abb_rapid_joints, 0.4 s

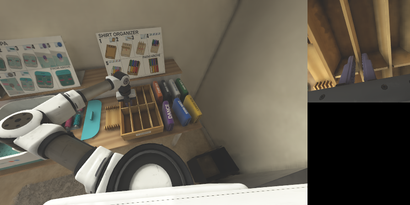R joints -72 96 100 112 88 79 131, 682 134 79, 0 0 -100, 18 -98 0, 16. Torso joints 637. Base. Camera 246 -5 642, 62 -4 -78, -7 -100 0
MoveAbsJ [-71.8,96.5,99.7,111.7,87.6,78.5,130.8], vmax, fine, tool0;
g_MoveTo 16.0;
Set_torso [636.7];
Set_base [0.0,0.0,0.0];

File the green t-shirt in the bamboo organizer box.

MoveAbsJ [-71.0,101.7,92.5,111.6,80.0,83.4,130.1], vmax, fine, tool0;
g_MoveTo 50.0;
Set_base [0.0,0.2,0.0];
